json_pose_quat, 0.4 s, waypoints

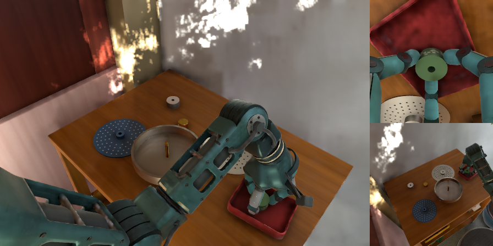R 532 -121 26, 0 0 -100, -58 81 0, 36, tips 0 -26 152, 23 13 152, -23 14 152. Camera 152 -213 583, 57 46 -68, 64 -77 0
{"arm": {"position": [0.532, -0.121, 0.026], "rotation": [0.001, 0.305, -0.952, 0.001], "gripper": 0.036, "thumb": [0.000, -0.026, 0.152], "index": [0.023, 0.013, 0.152], "middle": [-0.023, 0.014, 0.152]}}

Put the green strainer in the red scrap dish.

{"arm": {"position": [0.533, -0.121, 0.021], "gripper": 0.021, "thumb": [0.000, -0.019, 0.150], "index": [0.016, 0.007, 0.149], "middle": [-0.015, 0.008, 0.149]}}
